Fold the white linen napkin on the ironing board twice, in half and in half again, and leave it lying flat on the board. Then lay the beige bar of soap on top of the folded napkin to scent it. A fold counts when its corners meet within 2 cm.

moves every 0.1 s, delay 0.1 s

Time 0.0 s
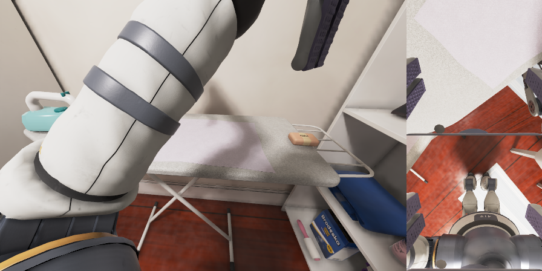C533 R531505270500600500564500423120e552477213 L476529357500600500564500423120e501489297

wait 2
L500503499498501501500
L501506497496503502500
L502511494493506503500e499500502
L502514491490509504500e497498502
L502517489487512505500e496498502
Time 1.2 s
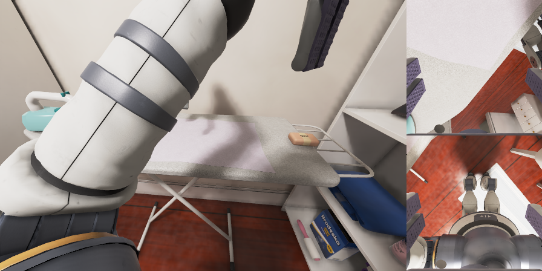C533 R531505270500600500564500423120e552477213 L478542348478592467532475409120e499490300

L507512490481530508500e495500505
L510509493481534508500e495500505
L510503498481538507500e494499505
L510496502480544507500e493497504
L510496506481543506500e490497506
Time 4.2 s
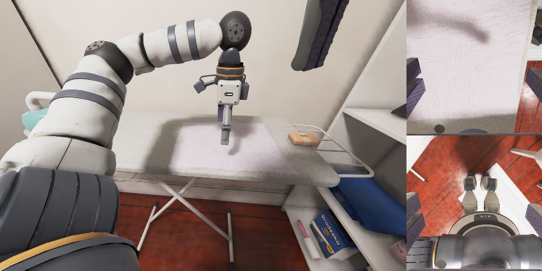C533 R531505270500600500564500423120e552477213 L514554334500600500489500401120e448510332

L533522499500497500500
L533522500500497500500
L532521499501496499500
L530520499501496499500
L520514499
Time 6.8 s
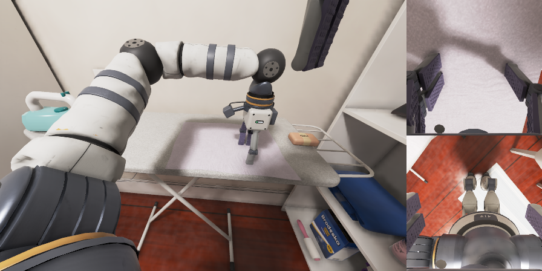C533 R531505270500600500564500423120e552477213 L531568327500600501485501401080e464509332

hold
hold
L500501499499501501500
hold
hold
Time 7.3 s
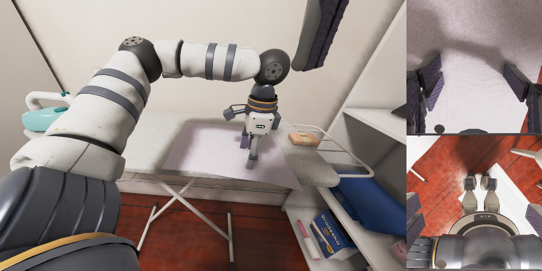C533 R531505270500600500564500423120e552477213 L531568325500600501481501402080e464508332

L500502499499500500500
L500500500500500500500
L497492500499500500500
L492480500
L481476501499500499500
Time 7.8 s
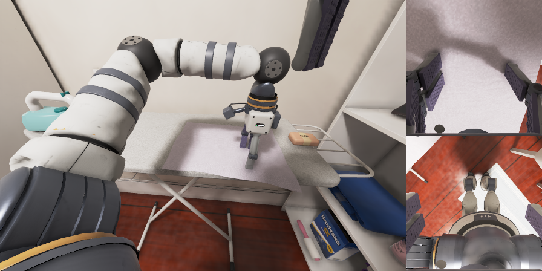C533 R531505270500600500564500423120e552477213 L529565325500600500481500402080e462507331

L469482503499500498500
L457490504
L448494505499499499500
L444496505499499499500e447529501
L445498505499499499500e451535499
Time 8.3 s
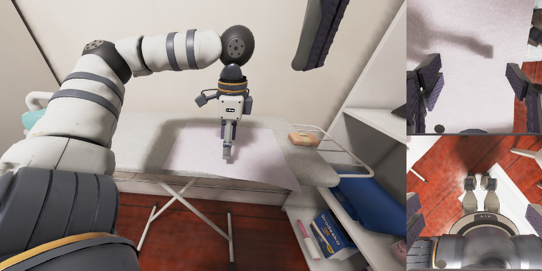C533 R531505270500600500564500423120e552477213 L509559326504600499481500402080e440513332

L447500506499499499500e454538496
L449501506e458536492
L450502505499499500500e463536490
L451503505499499500500
L455503505
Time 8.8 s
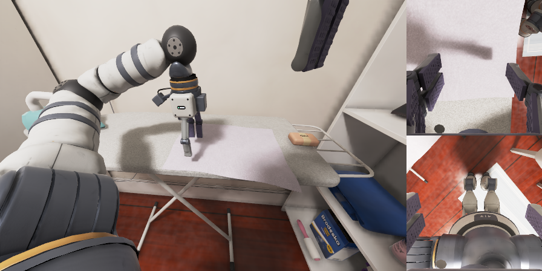C533 R531505270500600500564500423120e552477213 L484559329507600498483499401080e419531327

L460504504499500500500
Re500500499 L465504504500500500500e475516481
L475503503e482507484
Le490500491
L495500500
